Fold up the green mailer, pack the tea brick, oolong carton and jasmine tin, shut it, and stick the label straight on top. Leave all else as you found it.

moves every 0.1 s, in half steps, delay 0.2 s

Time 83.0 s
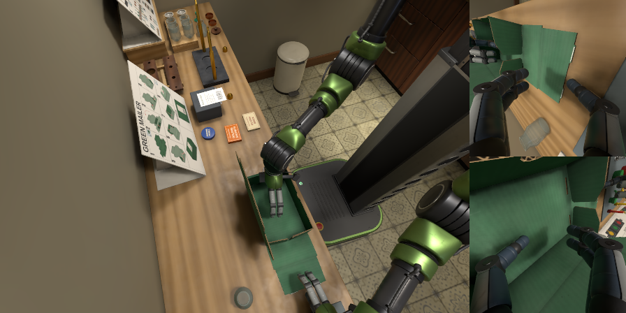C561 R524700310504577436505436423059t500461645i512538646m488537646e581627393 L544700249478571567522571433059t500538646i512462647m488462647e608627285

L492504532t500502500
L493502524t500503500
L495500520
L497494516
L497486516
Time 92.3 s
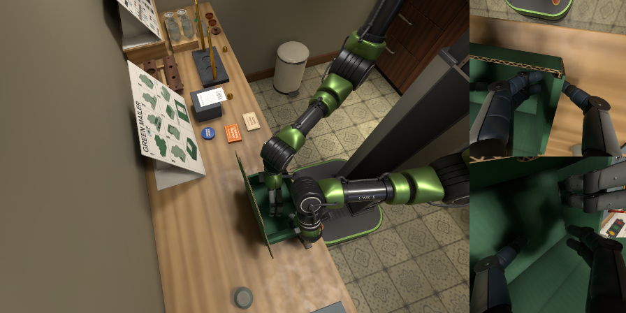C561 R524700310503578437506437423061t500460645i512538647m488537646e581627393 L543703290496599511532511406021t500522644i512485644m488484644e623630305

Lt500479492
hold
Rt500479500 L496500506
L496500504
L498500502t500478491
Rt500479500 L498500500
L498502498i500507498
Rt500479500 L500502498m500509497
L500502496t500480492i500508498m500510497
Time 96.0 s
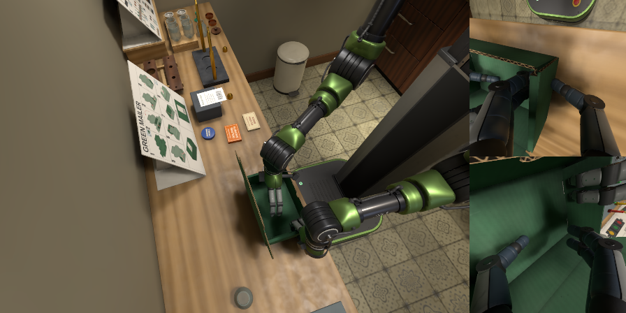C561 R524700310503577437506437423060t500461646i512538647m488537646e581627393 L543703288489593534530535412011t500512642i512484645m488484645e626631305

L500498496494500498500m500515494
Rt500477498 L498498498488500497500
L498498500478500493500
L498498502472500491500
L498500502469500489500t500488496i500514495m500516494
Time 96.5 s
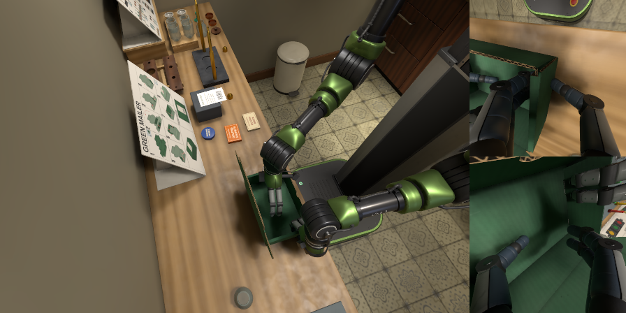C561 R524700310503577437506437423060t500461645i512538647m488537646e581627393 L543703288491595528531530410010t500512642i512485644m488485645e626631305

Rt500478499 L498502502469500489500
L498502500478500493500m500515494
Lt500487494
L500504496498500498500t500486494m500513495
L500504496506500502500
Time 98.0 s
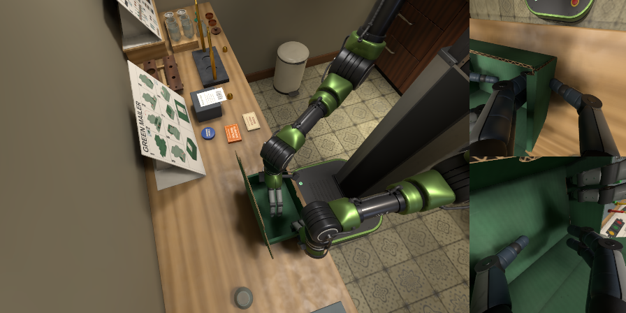C561 R524700310503577437506437423060t500461645i512538647m488537646e581627393 L543703287489594533530535411005t500510643i512489644m488488645e626631305

Rt500478500
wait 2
R506508504 Lt500490496i500513495m500514494
R506492504 Lt500491497i500512495m500513494
R504474504494500498500 L500500496
R500456504490500498500 Lt500492497i500511495m500512495
R490432498474500497500t500488499 L502500496
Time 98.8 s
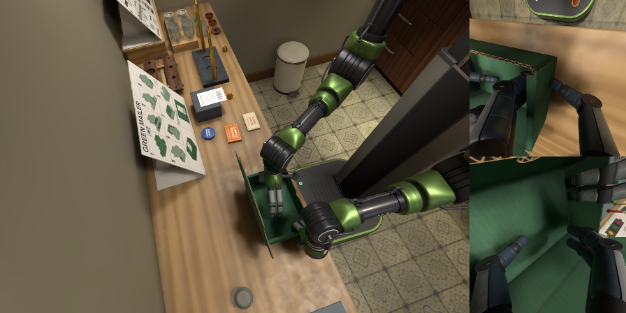C561 R524699310504577436506436423065t500455647i512538647m488537646e581627393 L543703287489594534530535411005t500510643i512488645m488488645e627631305

R480410491456500498500t500506500 Lt500493497
R473398483442502497500t500517500
R473396473438502497500t500518500 L502500500
R488420449444502497500 L502502500498500500500i500510496
R506448420454502498500t500506500 L502502500494500498500
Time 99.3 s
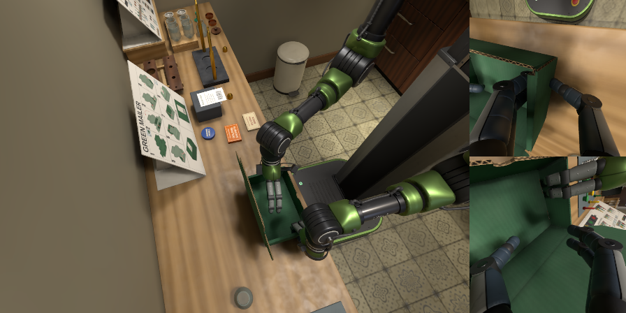C561 R521683308504559419504419441068t500452646i512538647m488537646e584629399 L543703286489594534530535411005t500511643i512489645m488488645e627631305

R525478393464502498500 L500502500486500495500
R534494380470502497500 L500502502476498493500
R535504388476502499500 L500502504469498489500
R532510406482500499500 L500504506467500490500
R521520439488500499500 L500504506474500491500
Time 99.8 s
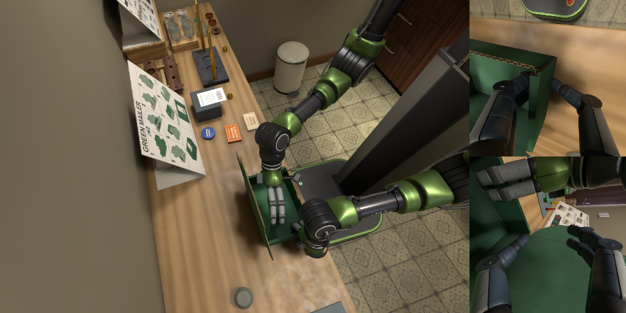C561 R523674289504532405501405468060t500461646i512538647m488537646e582627395 L543703286492597525531526409005t500510643i512489645m488488645e626631305

R513528469 L500504504482500495500
R506536492 L500504502490500496500
R502536500 L502504502
R502532502
R502528502
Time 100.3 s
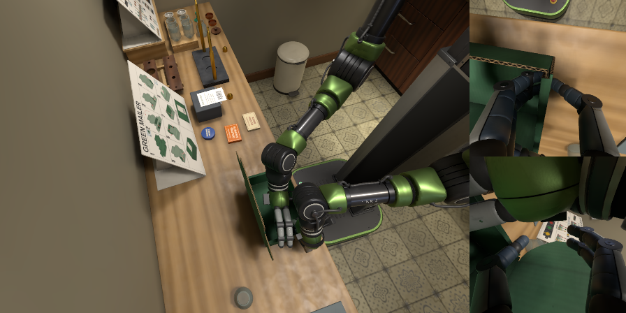C561 R526679279504526403501403474060t500461646i512538647m488537646e580626390 L543703286496599510532511406005t500511643i512490644m488489644e624630305

R502526502t500496500
R502526502t500492500
R500524502t500488501 Lt500490497m500509497
R500524502t500483502
Rt500479502
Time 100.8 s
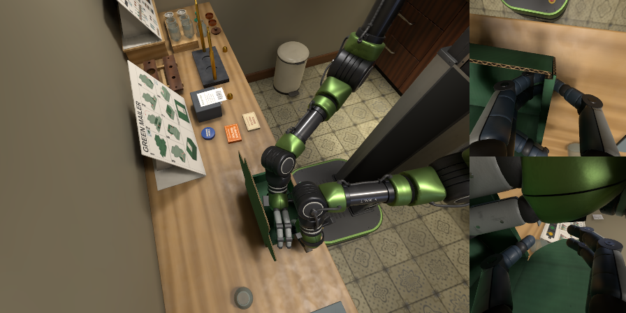C561 R526682279504526403501403474048t500473644i512538647m488537646e579625389 L543703286497599510532510406005t500512644i512491644m488490644e624630305

Rt500476502
Rt500472502
Rt500470502
Rt500467501
Rt500465500
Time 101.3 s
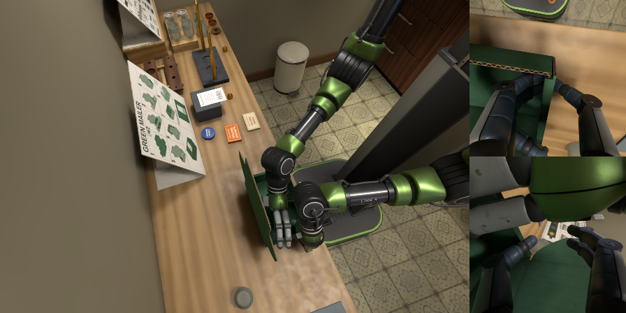C561 R526683279504526403501403474046t500474643i512538647m488537646e578625389 L543703286496599509532510406005t500512644i512490644m488489645e624630305

Rt500463500
Rt500461499
Rt500460498
Rt500459497
Rt500459497
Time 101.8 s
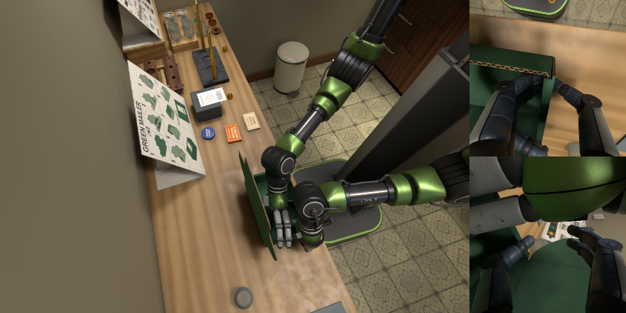C561 R526682279504526404501403474051t500470645i512538647m488537646e578625389 L543703286496600509532510406005t500512644i512490644m488489645e624630305

R502520502
R502508502
R502492502
R502474502
R502472506
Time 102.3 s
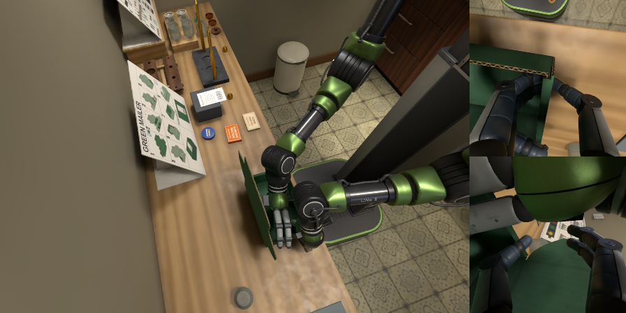C561 R525680279504526404501404474058t500462646i512538647m488537646e579626389 L543703287496600509532510406005t500511644i512490644m488489645e624631305

R502478510t500476495
R499488528t500485496
R495494552t500492498
R490496579t500499500
R485496597t500505501
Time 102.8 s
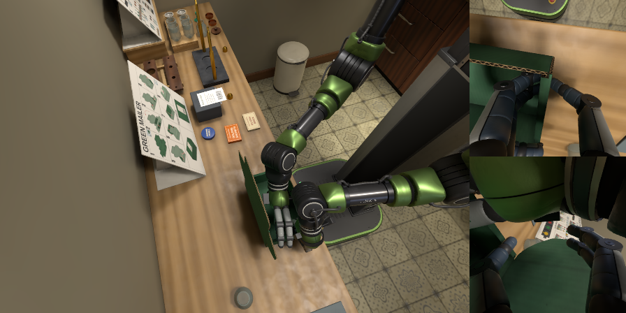C561 R525675280504525403501403475082t500439644i512538647m488537646e581627392 L543703286497599510532510406005t500510644i512490645m488489645e624631305

R483492595t500519502
R486494581t500521502
R491494555t500516501
hold
R499498512
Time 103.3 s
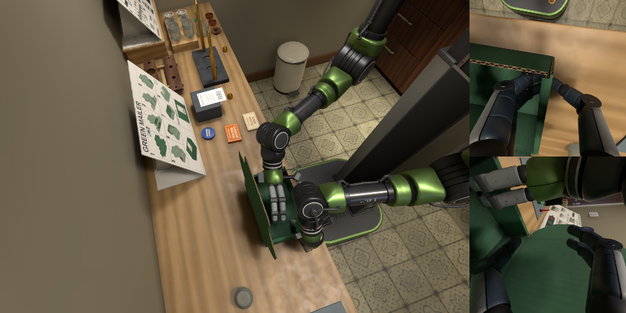C561 R522674298504526403501403474065t500455646i512538647m488537646e586629401 L543703286497599510532510406005t500511644i512490645m488489645e624631305

hold
Lm500511495
R502500500
hold
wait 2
R502500500
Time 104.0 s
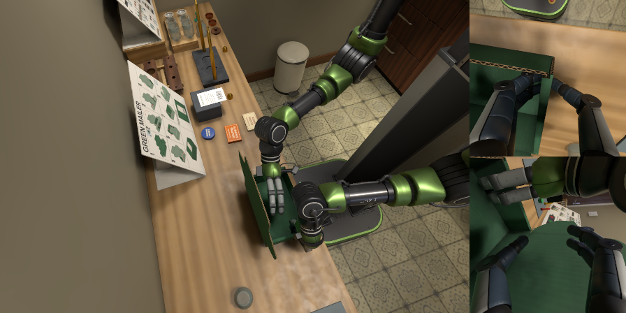C561 R522674300504526403501403474060t500460646i512538647m488537646e587629402 L543703286497599510532510406005t500511644i512490645m488489645e624630305

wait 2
Lt500494498i500507498m500508497
Lt500498499i500502499m500502499
Lt500501500i500499500m500499500
Lt500502500i500498500m500498500
Lt500503500i500497500m500497500
Lt500505500i500495500m500496500
Lt500510501i500491501m500492501
hold
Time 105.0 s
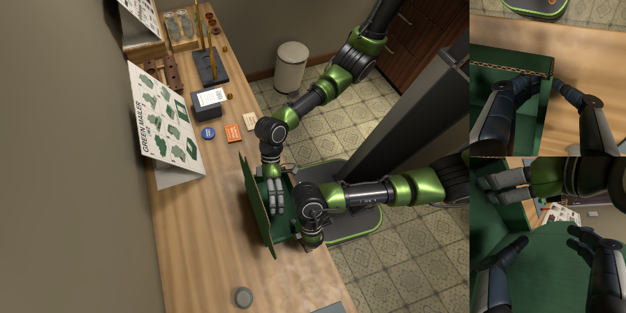C561 R521674300504526403501403474060t500460646i512538647m488537646e587629402 L543704286497599510532510406012t500515644i512486645m488485645e624631305

Lt500506501i500494501m500495501
Li500497501m500497501
hold
hold
Lm500499500
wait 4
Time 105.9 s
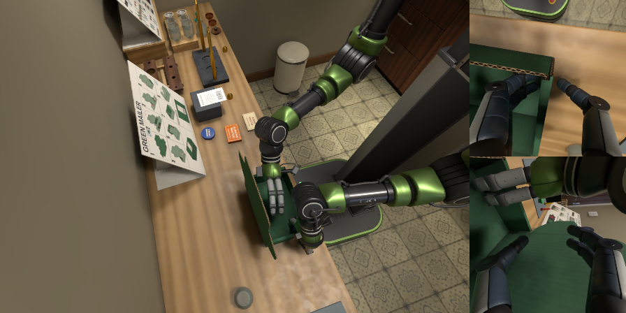C561 R522674300504526403501403474060t500460646i512538647m488537646e587629402 L543704286497599510532510406029t500523645i512478646m488477647e624630305

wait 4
L504498500
hold
hold
hold
R503494520506500504500 L502490502t500503500i500497500m500498500
R502486540512500505500 L502476502
R503478570520500507500 L502446500i500498500
R504472586524500507500 L502418500
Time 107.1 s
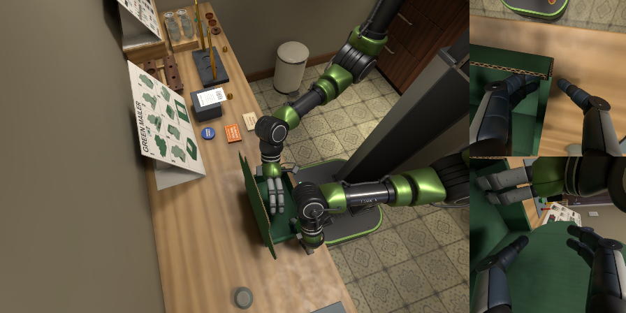C561 R522674302504529404502404471060t500460646i512538647m488537646e588629403 L544703286497599510532510406033t500525645i512476646m488476647e625631305

R506476576522500507500 L502394498
R505482552516500505500 L504386498
R503492526 L504406498
R501496512 L502434498
L502466498
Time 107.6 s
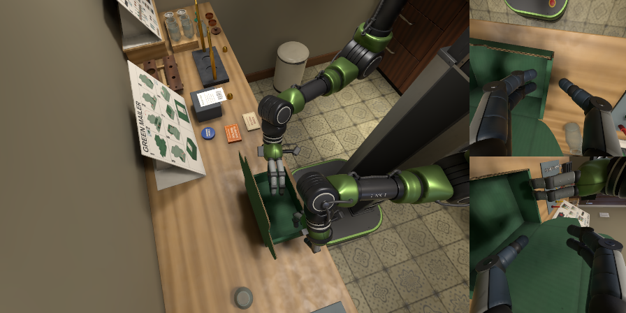C561 R522670315502541409506409459060t500460646i512538647m488537646e593630408 L544683286496599509532510406034t500526645i512475646m488475647e626631305

L500484500
hold
R502498500
hold
hold
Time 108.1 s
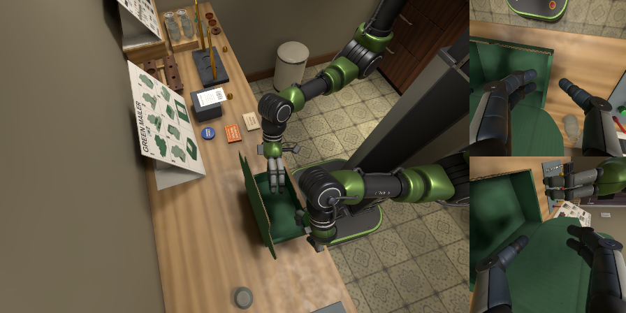C561 R522670316502542409506409459060t500460646i512538647m488537646e593630408 L544679286497599510532510406034t500526645i512475646m488475647e626631305

R499498524508500502500t500492500i500509500m500509501 L505494486506498508500
R495498552518498505500t500484500i500517500m500518501 L511488469513498515500
R488496593530498509500t500477500i500523500m500524500 L519480443521496529500
R484496625543498512500t500481500i500522500m500520500 L526474423528494541500
R479496647549496514500t500486499i500514499m500514499 L530470410532492546500
R477496655553496515500 L531466404532492550500
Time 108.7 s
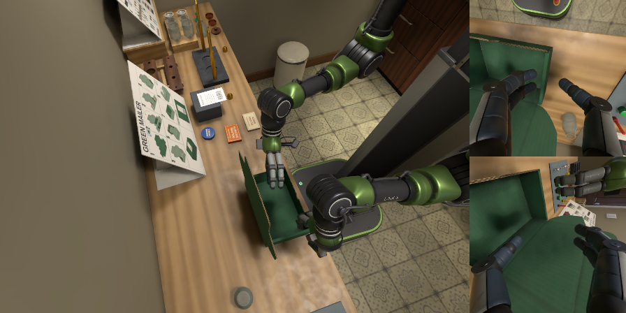C561 R521670325502551414509415449099t500441646i512558647m488558648e596630410 L545677280487598518532521408034t500526645i512475646m488475647e632630306

R478500659555496515500 L531466402532492550500
R478506657557496515500 L531470404532492550500
R477520655557496515500t500499500 L528474415528492545500
R479534653557498515500 L523478433522494535500
R479546651557498515500 L516484457513496523500
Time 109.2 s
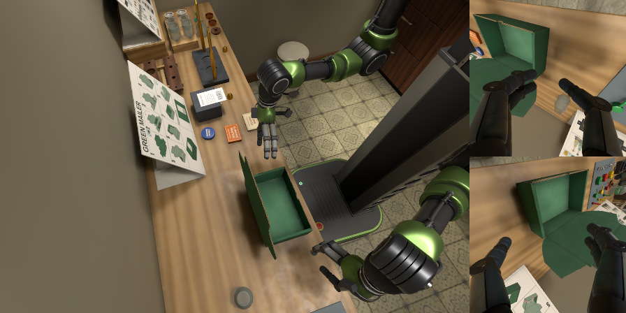C561 R516671358497579439519440422119t500431645i512568646m488567647e599631412 L550671261454580539523553419034t500526645i512475646m488475647e634630312

R481554651557496515500
R481558651557496515500
R481558645557496515500
R484552627551496514500 L502500500
R487544603541498512500
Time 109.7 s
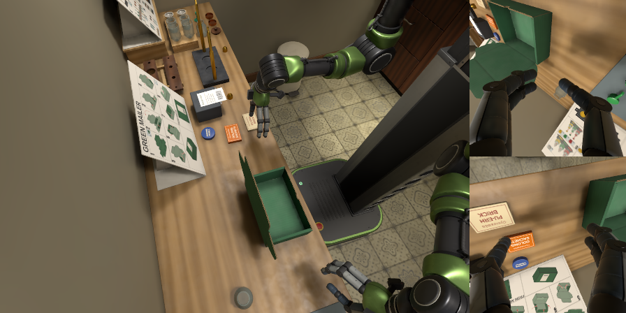C561 R511681389489596473525477406120t500431645i512568646m488567647e605630413 L552668254443569544517562424034t500526645i512475646m488475647e632630312

R493538564526498509500 L502500500
R498540534
R501550512
R502556504
R502544502
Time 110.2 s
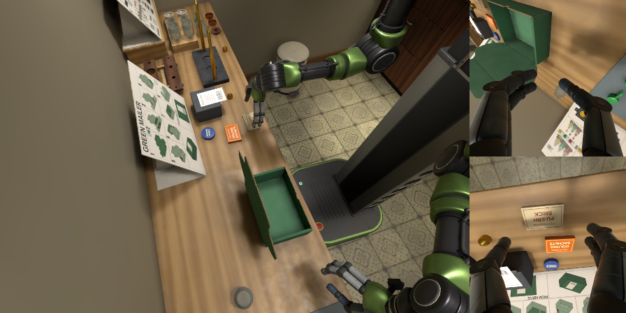C561 R509691406483598494527499404120t500431645i512568646m488567647e607630414 L552668254443570544517562424034t500526645i512475646m488475647e632630312

hold
hold
hold
hold
R502508502t500508500i500491500m500492500
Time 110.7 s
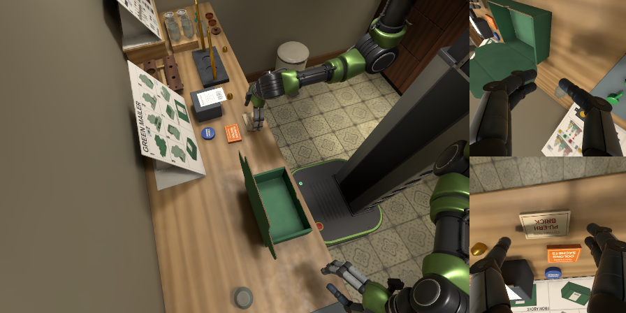C561 R509697406483598495528500404120t500431645i512568646m488567647e606630414 L552668254443570544517562424034t500526645i512475646m488475647e632630312

R504520504t500512500i500487500m500488500
R504536504t500512500i500488500m500489500
R504546504t500511500i500488500m500489500
R504544504t500512500i500488500m500488500
R502534502t500511500i500489500m500489500
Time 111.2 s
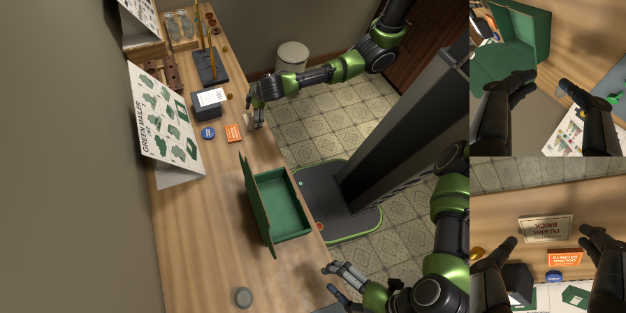C561 R509702407483598495528500404092t500445646i512553646m488554647e606630413 L552668254443570544517562424034t500526645i512475646m488475647e632630312

R502518502500498500500t500499500i500499500m500501500
R504514500t500505500i500493500m500498500
Ri500494500
Rt500509500m500495500
Rt500510501i500492501m500494501
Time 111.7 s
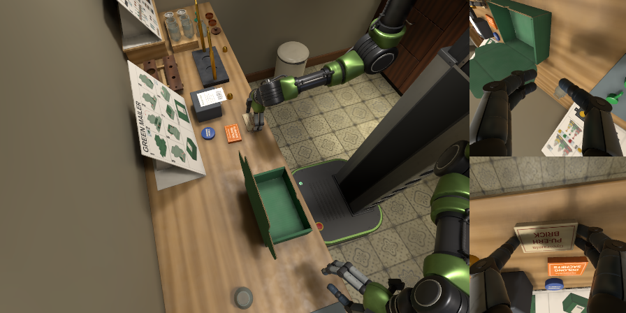C561 R509706407483598495528500404086t500447645i512550646m488550647e605630413 L552668254443570544517562424034t500526645i512475646m488475647e632630312

hold
Rt500511501i500490501m500492501
hold
Rt500513500i500489500m500491500
hold
Rt500515500i500487500m500490500
hold
Rt500517500i500486501m500488500
hold
Rt500519499i500484500m500487499
hold
Rt500521499i500483499m500485499
hold
R502498502t500522499i500481500m500484500
R502488502
R502468496
R503442488498498502500
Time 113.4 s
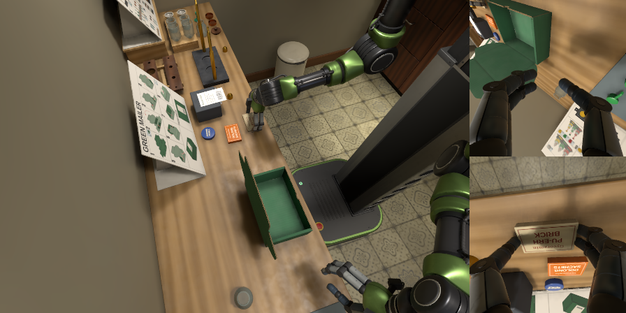C561 R509706407483598495528500404084t500448645i512550646m488550647e605630413 L552668254443570544517562424034t500526645i512475646m488475647e632630312

R508428460
R516428423
R523434387498498500500
R525442361
R529446348496498500500
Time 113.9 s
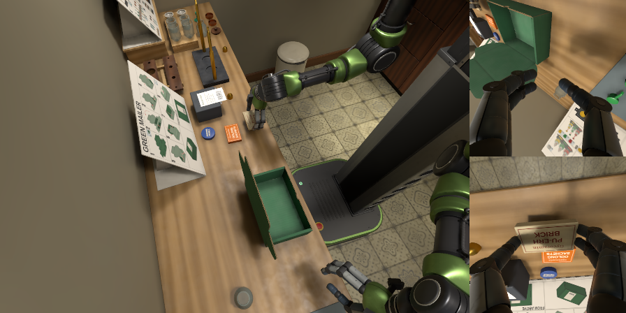C561 R511695399482598494529500404084t500448645i512550647m488550647e606630415 L552668254443570544517562424034t500526645i512475646m488475647e632630312

R528448342
R530452342496498500500
R530456340
R532470340496496500500
R530484340
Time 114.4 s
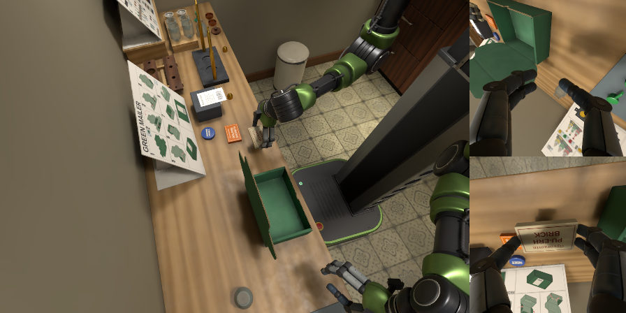C561 R516684368481598493530499405084t500449645i512550647m488550647e597630410 L552668254443570544517562424034t500526645i512475646m488475647e632630312

R530496338
R530500338496498500500
R530502338
R530504342496498500500
R527510365
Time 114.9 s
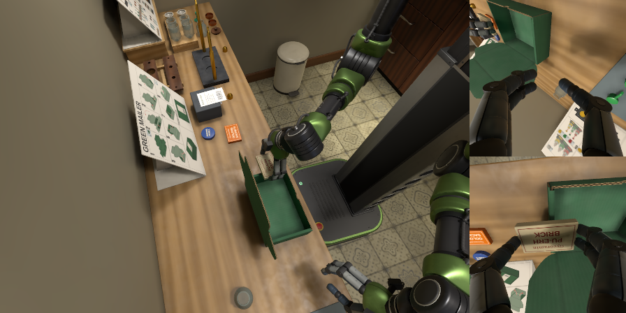C561 R522682335481598491532498405084t500449645i512550647m488550647e586628392 L552668254443570544517562424034t500526645i512475646m488475647e632630312

R521522399498500498500
R515544437500502498500
R507572470502502498500
R504588490502502498500
R502588500502502498500
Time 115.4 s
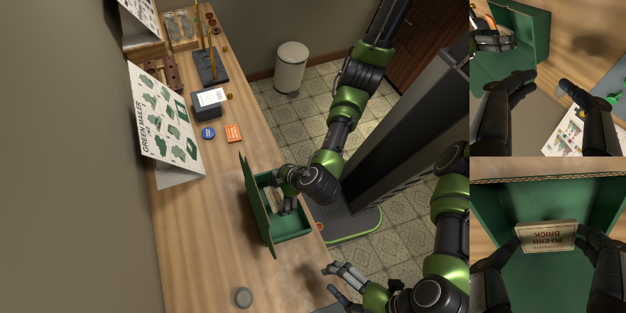C561 R526687311481598491532497405084t500449645i512550647m488550647e581621375 L552668253443570544517562424034t500526645i512475646m488475647e632630312

R502574502502504498500
R502556504
R502538502502504498500
R502522504
R500510502502502500500
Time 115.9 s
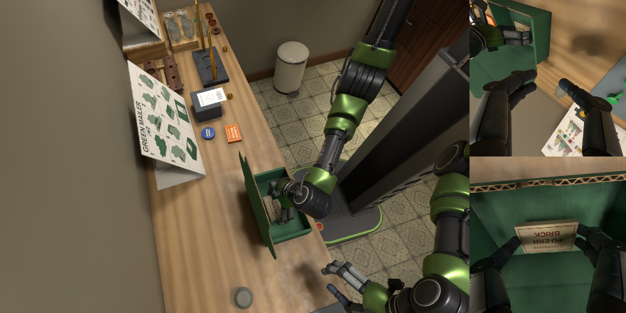C561 R526703310483598494530499404084t500449645i512550647m488550647e578618369 L552668253443570544517562424034t500526645i512475646m488475647e632630312

hold
hold
hold
hold
Rt500511500i500491500m500492500
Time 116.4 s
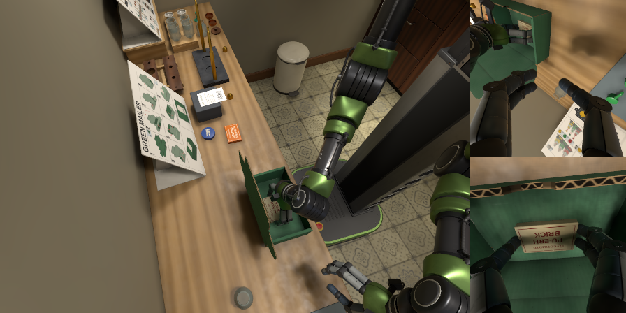C561 R526705310483598495528500404085t500448645i512550647m488550647e577617368 L552668253443570544517562424034t500526645i512475646m488475647e632630312

R500500502498498500500t500501500i500500501m500500501
Rt500499500i500502500m500502500
R502498502498498502500t500497500i500502500m500502500
R502490502498498502500t500496500i500503500m500503500
R502478502498498502500t500492500i500507500m500507500
R502452504496496502500t500487500i500513500m500514500
R504426506
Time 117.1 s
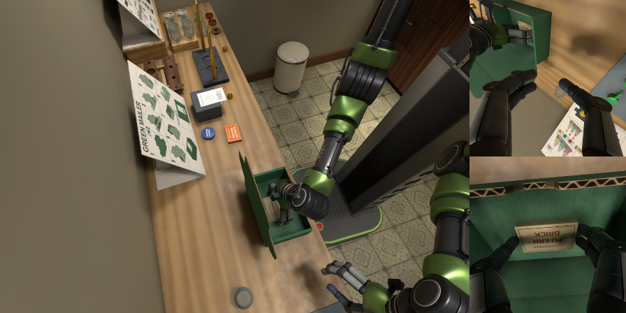C561 R526704310482598493530499405095t500443645i512555647m488555647e578618370 L552668253443570544517562424034t500526645i512475646m488475647e632630312

R504400510496496502500t500494500
R501388522
R485402555498498502500i500501500
R464428590498500502500
R446452623500502500500
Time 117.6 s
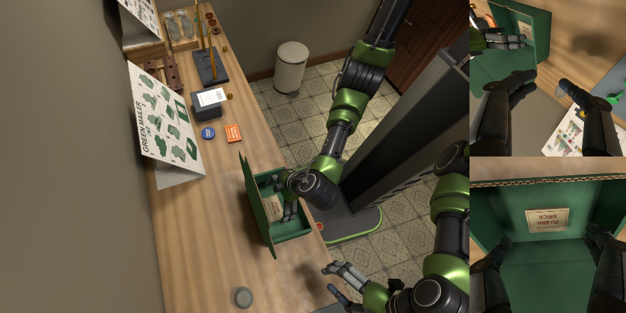C561 R526686313481598490532497405116t500432645i512566647m488566647e582623379 L552668253443570544517562424034t500526645i512475646m488475647e632630312

R435466641500504500500
R431474649502506498500
R429480650504506500500
R429492650504506500500
R431508647504506500500
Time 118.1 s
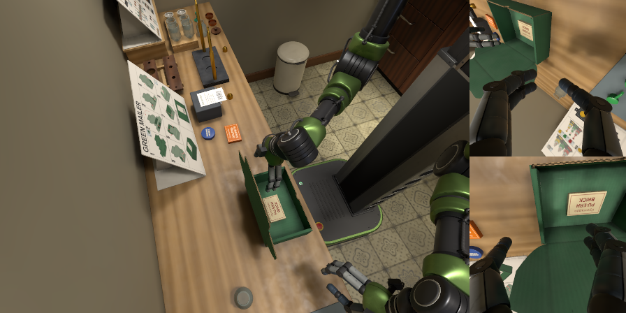C561 R513678341482598490530496405117t500432645i512566647m488566647e584628395 L552668254443570544517562424034t500526645i512475646m488475647e632630312

R431524647504506500500
R431534647504508500500
R431540647
R433542643504506500500
R442552627504506502500
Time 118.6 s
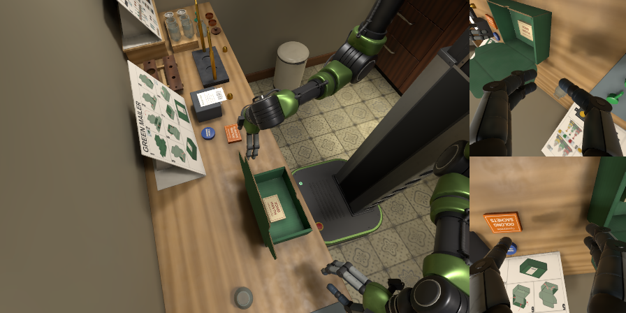C561 R498682371483598493526498403117t500432645i512566647m488566647e586629403 L552668254443570544517562424034t500526645i512475646m488475647e632630312

R455560600504506502500
R473566563
R488562533502504500500
R497542512502502500500
hold
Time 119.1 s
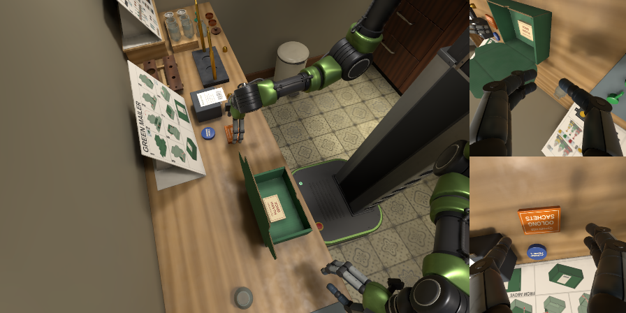C561 R489694390483598495523499403117t500432645i512566647m488566647e583629406 L552668254443570544517562424034t500526645i512475646m488475647e632630312

R500506500
hold
hold
hold
R500508504t500509501i500492500m500493500
R500520508t500513501i500488500m500489500
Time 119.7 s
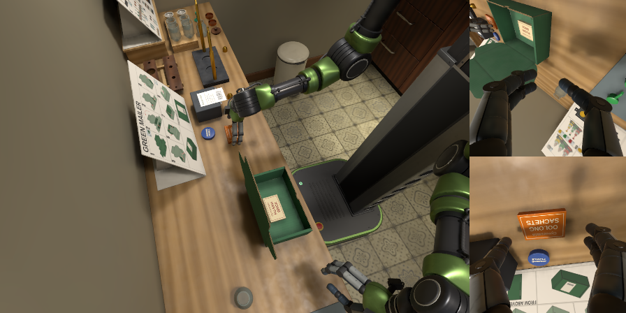C561 R489697390483598496522500402117t500432645i512566647m488566647e582629405 L552668254443570544517562424034t500526645i512475646m488475647e632630312

R498534510t500512500i500489500m500490499
R498544510t500511500i500489500m500490500
R500544506t500511500i500489500m500489500
R500536504t500511500i500489500m500488500
R502520502t500499500i500501500m500496500
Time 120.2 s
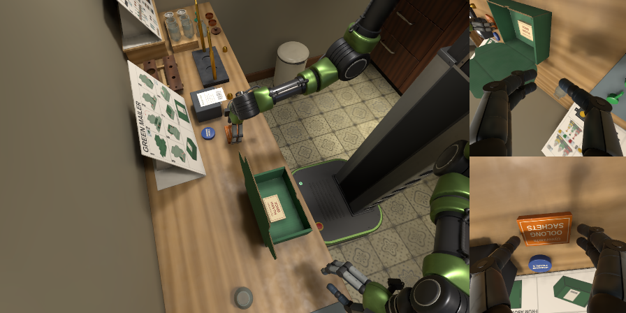C561 R489704392483598496522500402083t500450646i512550647m488551647e581629405 L552668254443570544517562424034t500526645i512475646m488475647e632630312

Rt500506500i500495500
R502506502t500507500m500497500
Rt500510500i500493500m500495500
Rt500510500i500491500m500493500
Rt500511499i500489500m500492500
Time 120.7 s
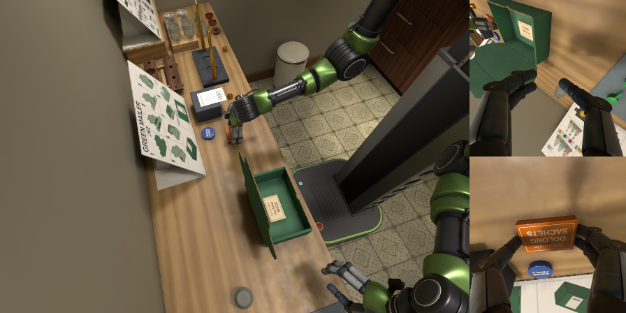C561 R489706392483598496522499402081t500451646i512549646m488549647e580628405 L552668254443570544517562424034t500526645i512475646m488475647e632630312

Rt500512499i500488500m500491500
Rt500513499m500490500
Ri500487500m500489500
Rt500514499i500486500m500488500
hold
Rt500516499i500485500m500487500
hold
Rt500517499i500483500m500485500
Rt500518498i500482499
Rt500519498m500484499
Rt500520498i500481499m500483499
hold
R502498502
R502488502502498502500
R504468496
R507440488500498502500
R520426463498498500500
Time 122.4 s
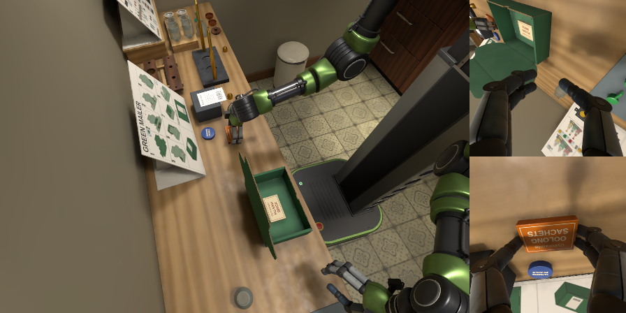C561 R489706392483598496522499403078t500453645i512548646m488548647e581629405 L552668254443570544517562424034t500526645i512475646m488475647e632630312

R537426430498496500500
R551432395498496500500
R560438373498496500500
R565442363498496500500
R569444358498494500500
